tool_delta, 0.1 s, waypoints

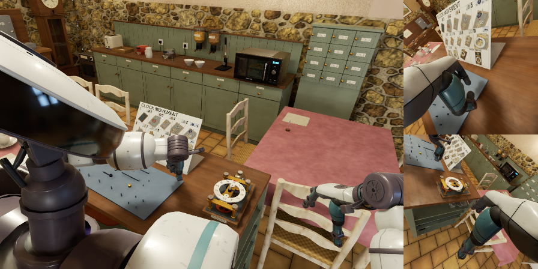R 385 586 511, 0 100 0, -21 0 98, 119, tips 21 -14 152, 30 130 154, 6 130 155. L -92 735 878, 5 100 -1, 44 -3 -90, 10, tips 24 -36 133, 26 -79 136, 9 -54 93. Base. Camera 837, 2 50 86, 100 -3 0

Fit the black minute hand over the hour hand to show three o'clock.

R500500500500500500500t500500500i500500500 L476480499500499494499t500499500i500500500m500500500 B500500500
